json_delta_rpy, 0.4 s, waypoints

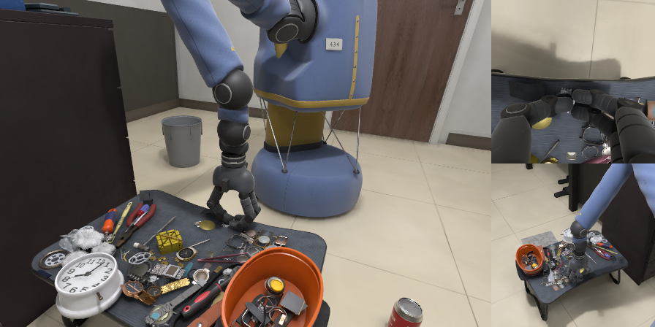R 498 -564 260, 0 0 -100, 71 71 1, 0, tips 0 -11 158, 15 8 160, -15 8 160. Camera 1090 -769 717, -85 34 -40, 36 93 3

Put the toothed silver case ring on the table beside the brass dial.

{"arm": {"position": {"x": 1.5, "y": 1.5, "z": 1.8}, "thumb": {"thumb_x": 0.0, "thumb_y": -2.0, "thumb_z": 0.0}, "index": {"index_x": 0.0, "index_y": 1.5, "index_z": 0.0}, "middle": {"middle_x": 0.0, "middle_y": 1.6, "middle_z": 0.0}}}
